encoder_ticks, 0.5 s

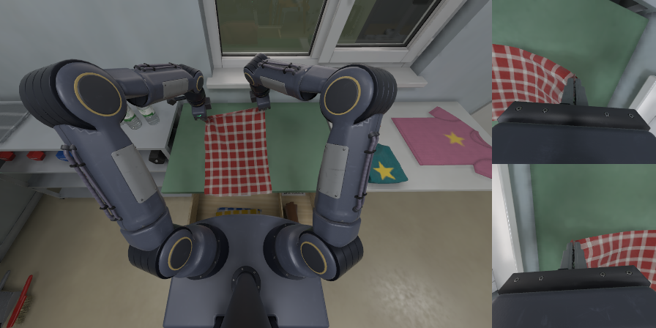R joints -23 46 2 72 -44 62 -54, 613 -80 981, 34 -20 -92, -94 -13 -32, 2. L joints -14 35 -7 86 -26 50 -61, 576 185 956, 26 4 -96, 95 14 27, 2. Torso joints 484. Base. Head 0 60. Camera 40 1 1481, 50 0 -87, 0 -100 0
1792,2573,2069,2868,1549,2757,1434,2,1892,2443,1968,3027,1747,2613,1357,2,484,0,0,2048,2048,2733

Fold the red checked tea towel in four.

1798,2612,2064,2825,1540,2741,1430,0,1909,2478,1969,2990,1747,2593,1345,0,484,0,0,2048,2048,2733
